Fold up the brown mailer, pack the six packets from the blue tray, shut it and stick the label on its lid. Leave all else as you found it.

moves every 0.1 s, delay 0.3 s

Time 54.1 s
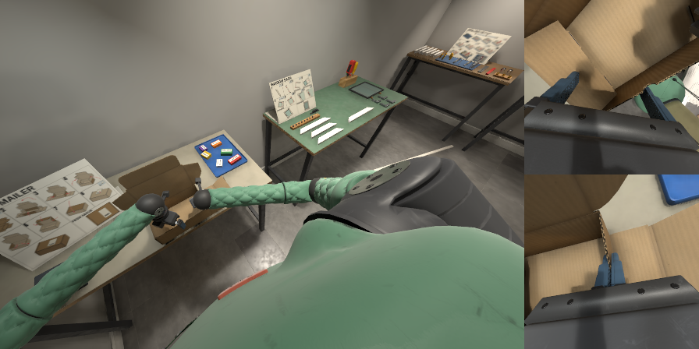C552 R419707369464577552582500557002e564661346 L395699328493599508596509475110e341635212

R502510499 L493509490501512501500
L493505484502527503500
L489503480502541504500e481476488
L482502478501550505500
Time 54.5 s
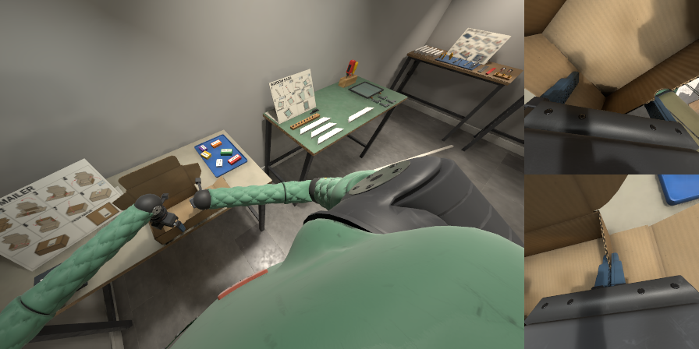C552 R419707369463577552582500557002e564661346 L393706326499600502597502474110e341636212

L477501481501554507500
L475501485502555509500
L472501491502555512500
L471501497503554515500e484470495
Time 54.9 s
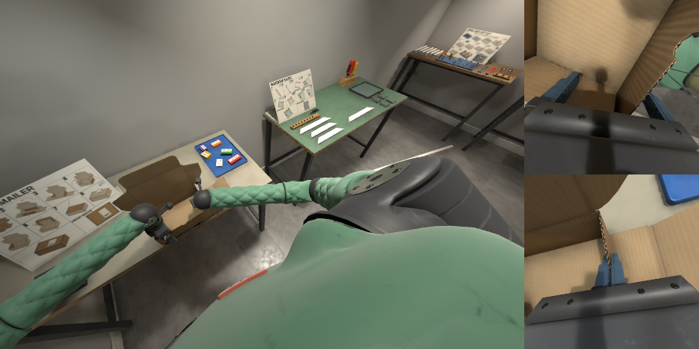C552 R419707369463577552582500557002e565661346 L388708319496600506567507426109e334627206

L470498502503553519500e486471499
L470496507503553522500e487473501
R502511499 L475494510502547523500e490478505
L480492511502540522500e492481507
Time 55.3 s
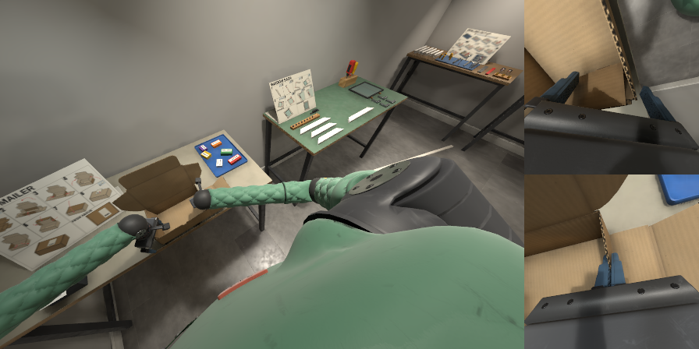C552 R419707369464577552582500557002e565661346 L377709315488598517489516402109e327614201

L488493508501526515500
hold
hold
L500498499500499501500
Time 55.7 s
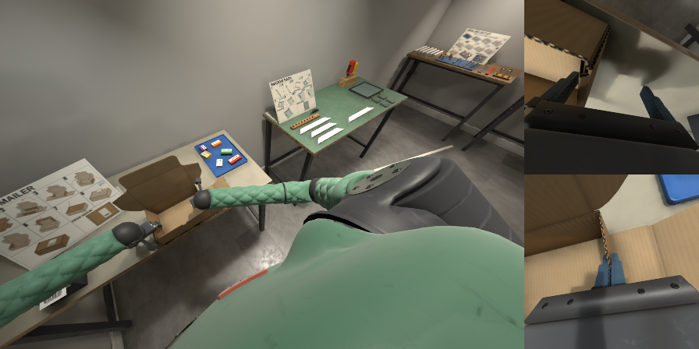C552 R419707369464577552582500557003e565661346 L366707320476591535423504436110e322604202

hold
L500498499500499500460
L506498501500499500460
L513499504500499500460
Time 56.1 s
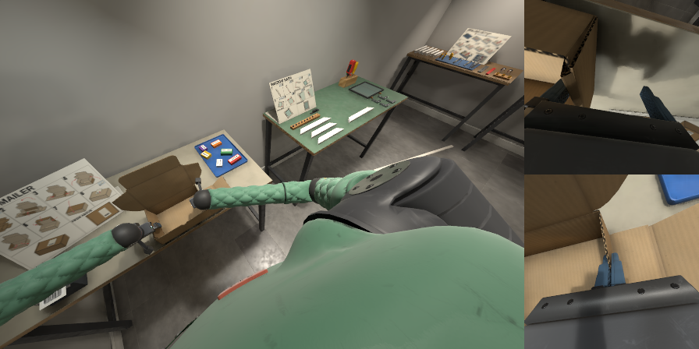C552 R419707369464577552582500557002e565661346 L365706320474589537418500443110e321603203

R504510501 L514499505500499500460
L513499505500499501460
L510499504499499501460
L508499503499499501469
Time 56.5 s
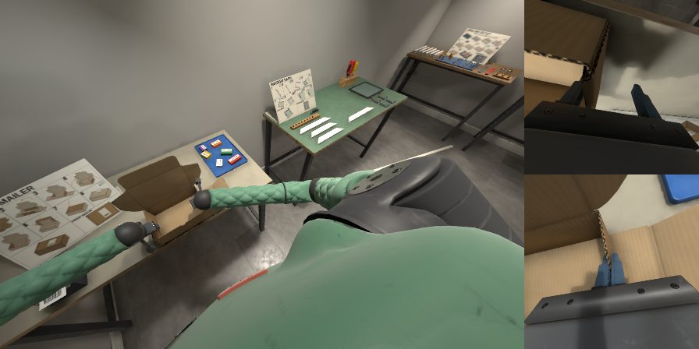C552 R419707368462577551581501558002e565661346 L368706322474589537418501442069e322604204

L504499501
L506498501499500500500
hold
L505499502
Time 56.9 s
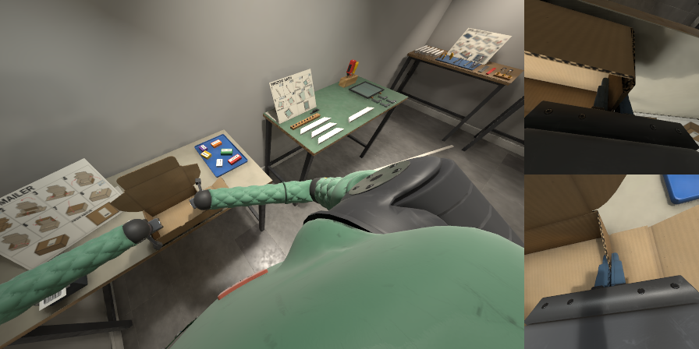C552 R419707367462577551581501559003e565661346 L372706324473589537419500442011e323606208

hold
hold
hold
hold
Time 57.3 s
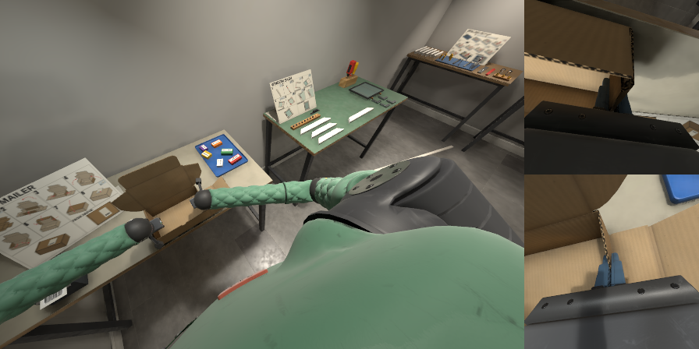C552 R419707368462577551581501558002e566661347 L373706325473589537419499442009e324606210

hold
hold
hold
L503500500501500499506
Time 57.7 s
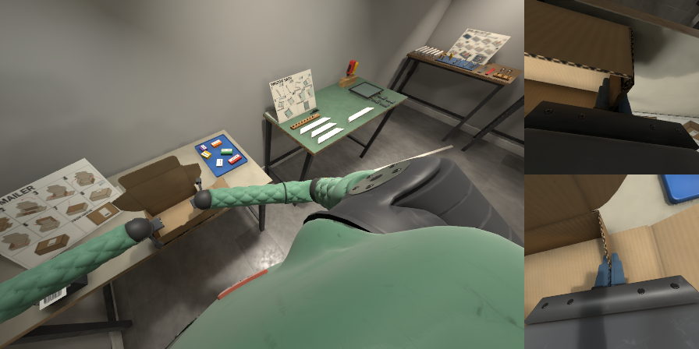C552 R419707368463577551581501558002e566661346 L373706325473589536419499442008e324606210

L502501499
L501500499
hold
hold
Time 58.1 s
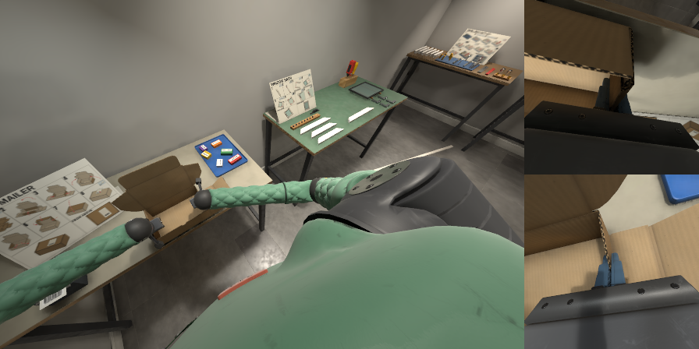C552 R419707368463577551581501558002e566661346 L373707325473589537419499442009e324606210

hold
hold
R502504501499501499500 L502500499
R501499501498500498500 L502501499
R501497501496500497500 L502502499
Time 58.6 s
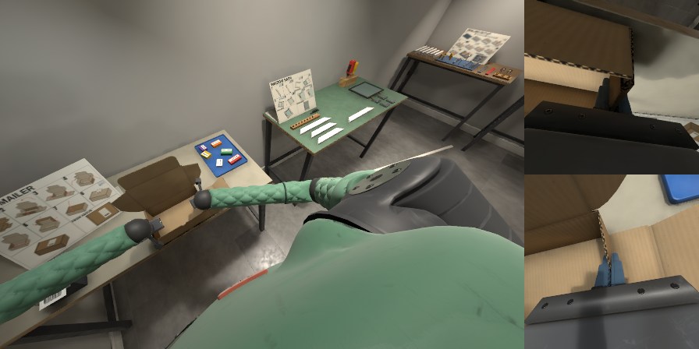C552 R419707368463577551581501558002e565661346 L373707325473589537419500442009e324606209

R500496501495500497500 L502505499
L501510499
L501515498499501500506
R502499500498501500500 L501519498
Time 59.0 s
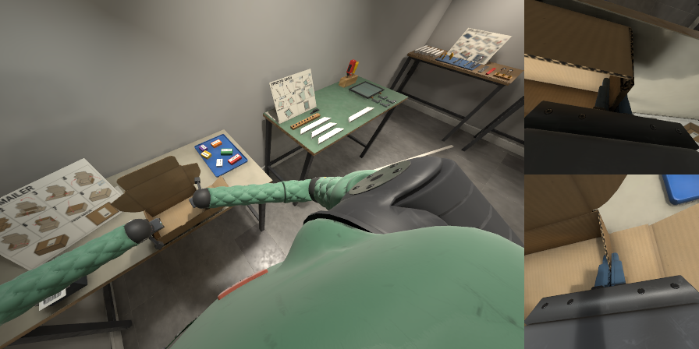C552 R419706368464579549581500559003e565660346 L373707324473589537419500441009e324606208

L500523498
L499523499
L498522500
hold
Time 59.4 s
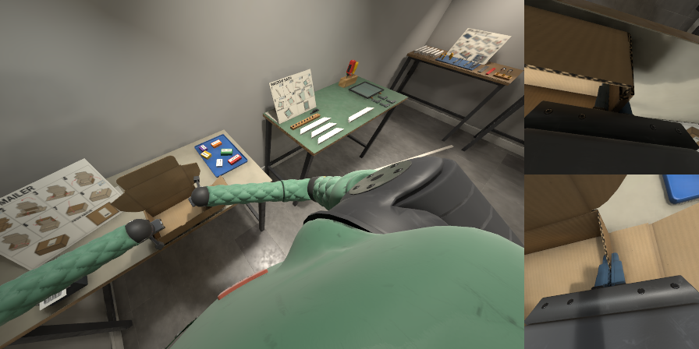C552 R419706368466581547581500558002e563660348 L373710324475590535419500442009e324607209

hold
hold
hold
hold
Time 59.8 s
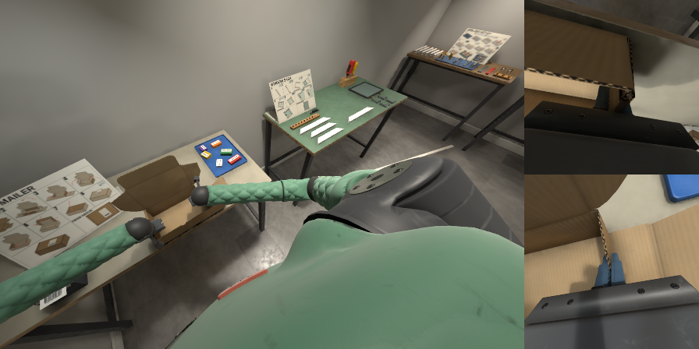C552 R418706369466582547581500558002e562660348 L373711324477592532419500442009e323607211

R499498501500500501500
R499497501
R499497501500500501500
hold
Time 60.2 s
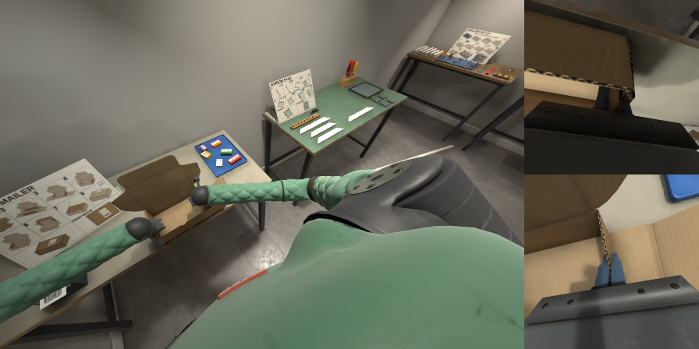C552 R418706369466582547581500558002e562660348 L373711325477592532419500442009e323607212

hold
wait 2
R498498499501501502540 L497516501506500504490
R495498498500501501540 L497513501505500504500
R491496494495501497540 L497510502
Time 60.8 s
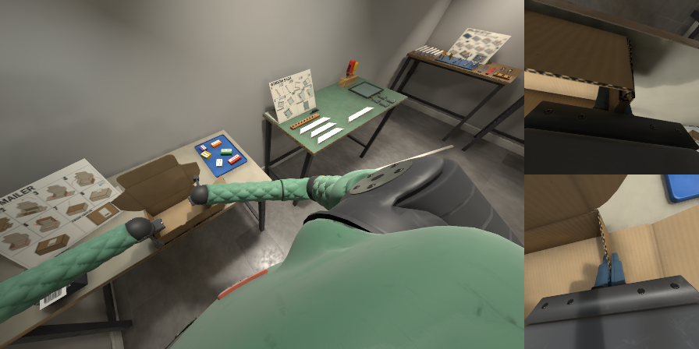C552 R418706369467582546581500559002e562660349 L373711324477592532419500442009e323607211

R488494489490500494540e475498505 L497507502504501503500
R486494483489500492540e470498504
R487496480489500492533e469501500 L497506501
R484498480490500493500e468503498
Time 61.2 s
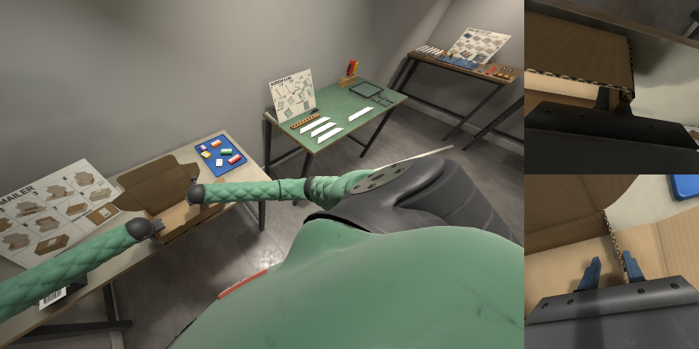C552 R415705367470586542582500558051e559660348 L373711324477592532419500441009e323607211

R480498483492500494500e465502497
R477499489
R474498496
R473499503
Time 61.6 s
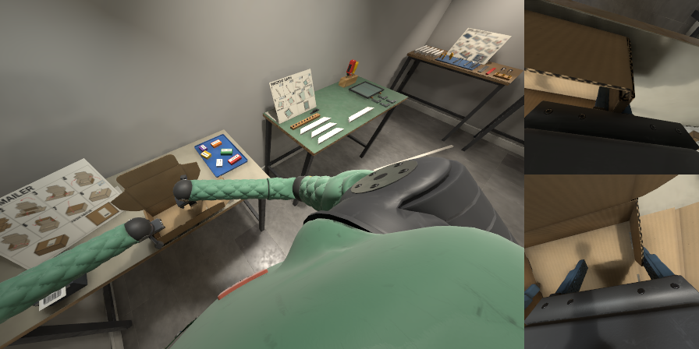C552 R409704359480594528582501558092e547660348 L373711324478592532419500442009e324607210

R474499508
R482499509
R494496505
R515483496
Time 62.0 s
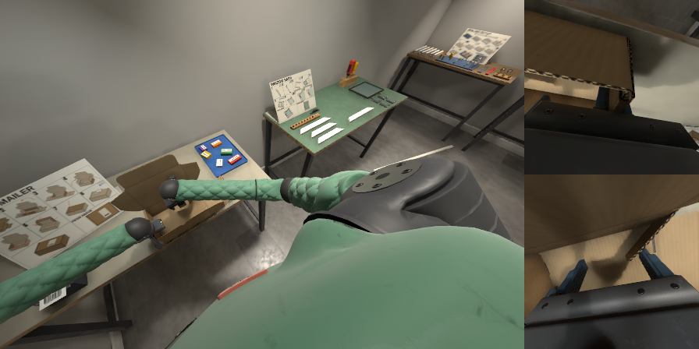C552 R397705359482595526582500558092e535661347 L373711324477592532419500441009e324607210

R535468487499500500500e526497509
R547465484498500499500e534495510
R552468487498501499500
R555477488497508500500
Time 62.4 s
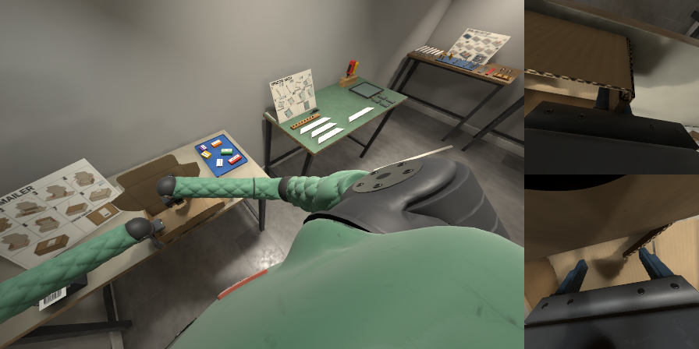C552 R399700359482595526582500558092e533660348 L374711324478592532419500441009e325607210

R558487489495515501500
R560495489494521502500
R561500489494525503500e553509478
R562504488494527504500e554508475
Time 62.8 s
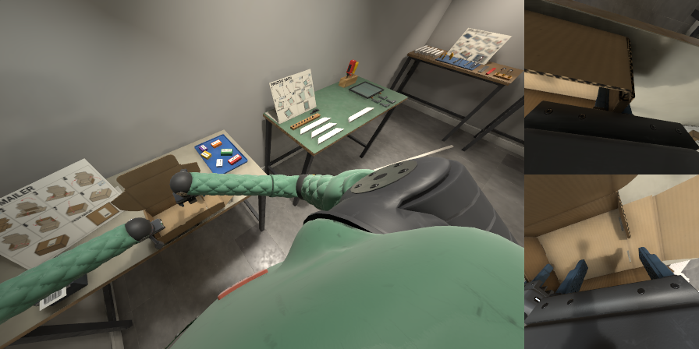C552 R420688352483596523586503551092e550659349 L373711324477592532419500442009e324607210

R562505489494527504500e555506471
R559508490494526503500e553503469
R553515491494524502500e548500469
R535534496495517501500e532502475 L498507500
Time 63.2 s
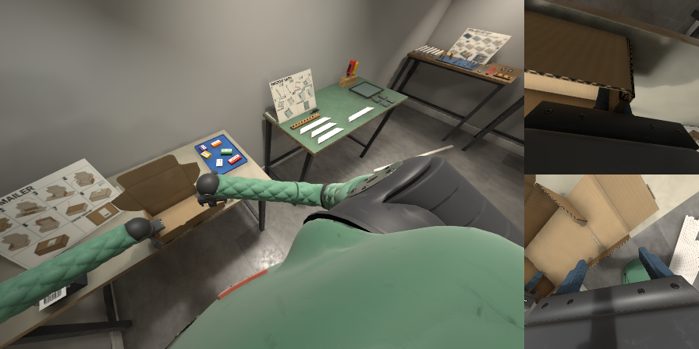C552 R447688348486597520598511515092e574663340 L373711324477592532419500442009e324607210

R511547504496507499500
R491534516498502498500
R478511524
R471499524
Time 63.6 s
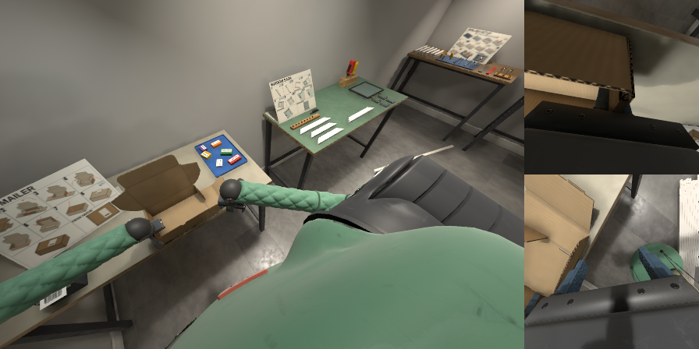C552 R464699345488598516598514485092e594664327 L372711324477592532419500442009e323607211

R469498520
R466498508e462507509
R464498496e461508505
R466498484e463510498
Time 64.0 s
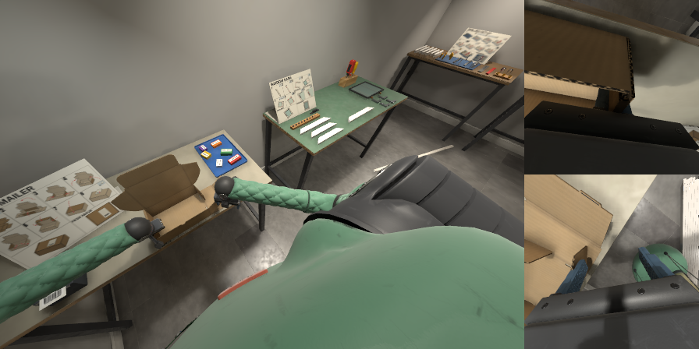C552 R455705355490598514598513484092e586666328 L373711324477592532419500442009e324607210

R470498477e467510493
R476498473e473510491
R483498473e480509491
R490499477e486506492
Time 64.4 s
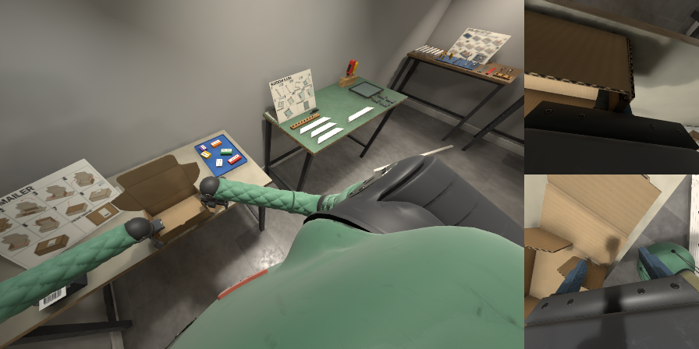C552 R441705353490598514598513484092e571670329 L373711324478592532419500442009e324607210

R493499483e490504494
R497500490
hold
R501499500
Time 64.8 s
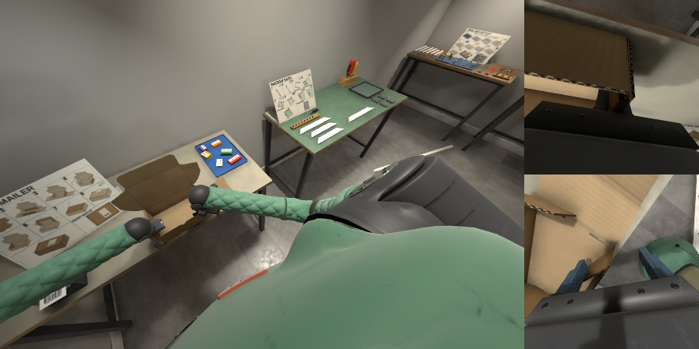C552 R434704343489598515598513484092e563674325 L373711324478592532419500442009e324607210

hold
hold
hold
R499490509500500500472
R498480520501497500500
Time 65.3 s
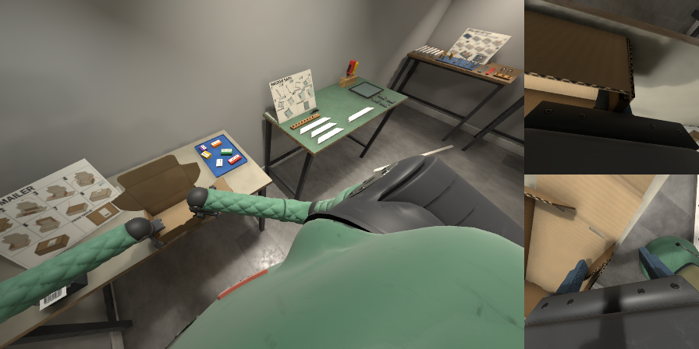C552 R433705341489598515598513484092e562674324 L373711324478592532418500442009e324607210

R500471530503487499500
R505467538506477499500
R513472542507472498500
R520479544507471497500e525463547
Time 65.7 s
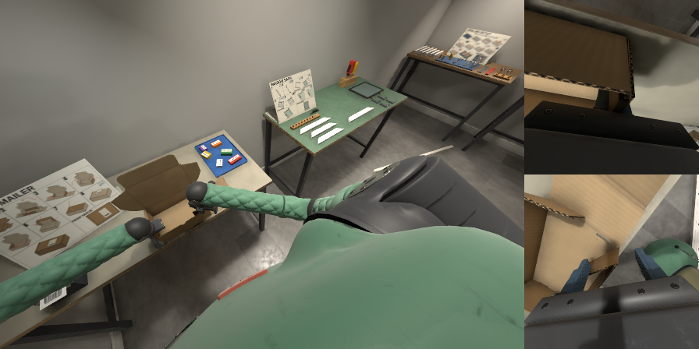C552 R432699347489598515599513489069e561673327 L373711324478592532419500442009e324607211

R527488545506473497500
R531497545505476496500
R530511539504479496500
R524524533503482497500
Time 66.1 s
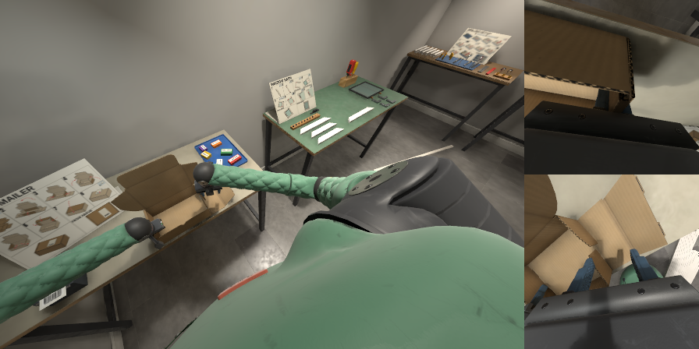C552 R439688365486597520595508530064e568660346 L373711324478592532419500442009e324607210

R514535519502490498500
R505540507
R500534499
R499524497e495506496
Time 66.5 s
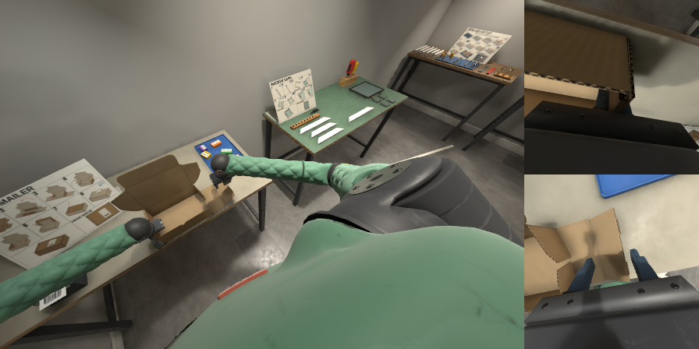C552 R450696381485597521582501557064e582648355 L373711324477592532419500442009e323607210

R495509495
R490497492
R487485489
R485479488
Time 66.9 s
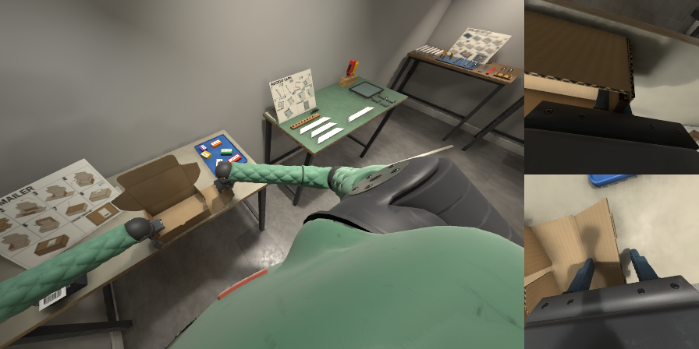C552 R450709381485597521582500558064e584650352 L373711324477592532419500442009e324607210

R484486487
R485498488
R490502491
hold
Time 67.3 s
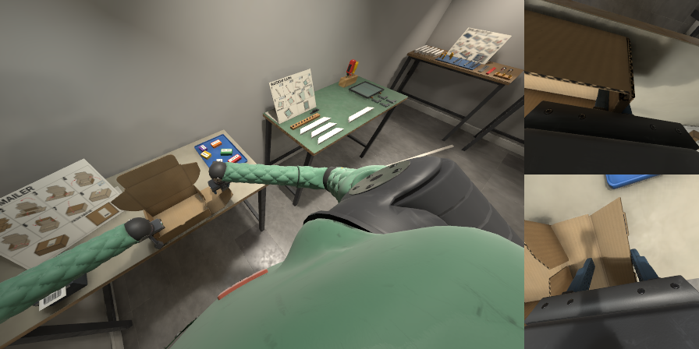C552 R444703378485596521582500557065e579651353 L373711324478592532419500442009e324607210

hold
hold
hold
R498499500500499500460
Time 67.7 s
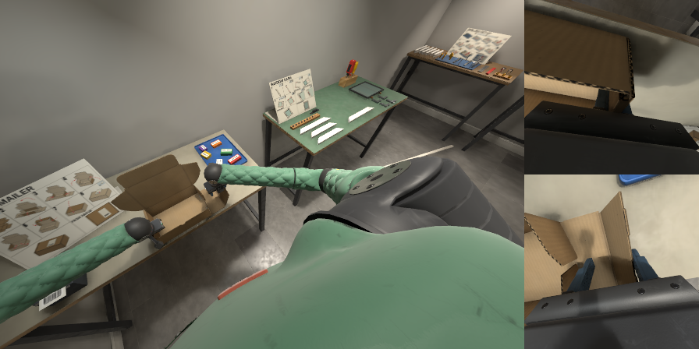C552 R441703375485597521582500558065e575653352 L373711324478592532419500442009e324607210

R497499500500499500460
R498499500500500501460
R499499500500500501460
R500499499500500500467
R500499499
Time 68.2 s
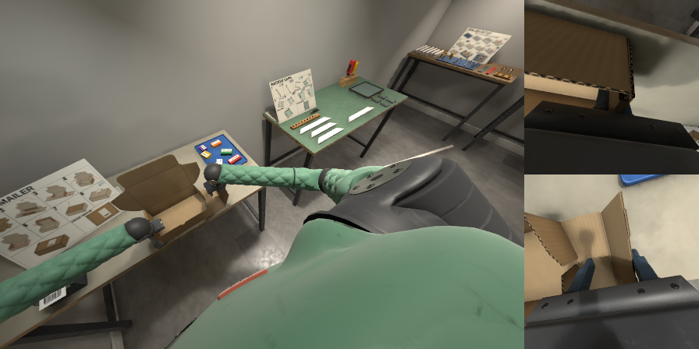C552 R440703375485597521581500558054e574653352 L373711324477592532419500442009e324607210

R501497500
R501492500
R500484499
R497476498
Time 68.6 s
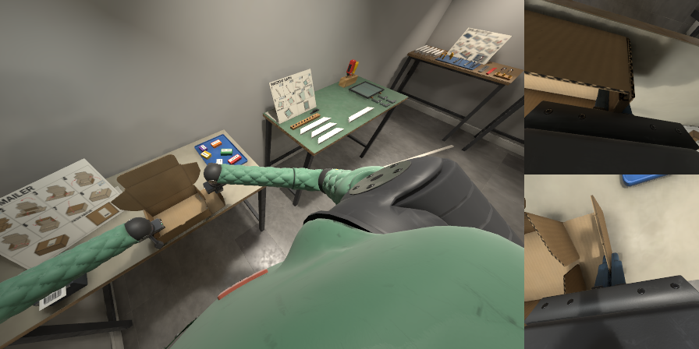C552 R440703375484597521581501558003e574653352 L373711324477592532419500442009e324607210

R492470494
R487468490
R483470486e476499507
R480476485
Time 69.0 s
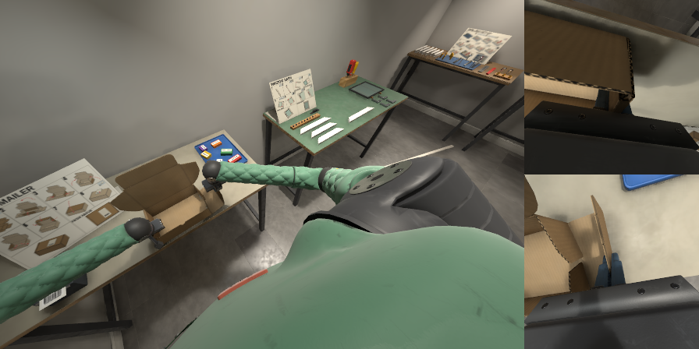C552 R439697374484597520581501558003e574652353 L373711324478592532419501442009e324607210

R479481484
R480486484
R486491488
R490494492
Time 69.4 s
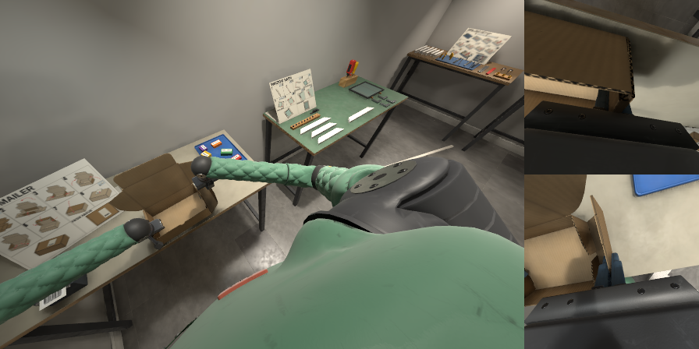C552 R432686369485597521581500558002e565652356 L373711324479592533419502442009e324607209

hold
R499498499
hold
hold
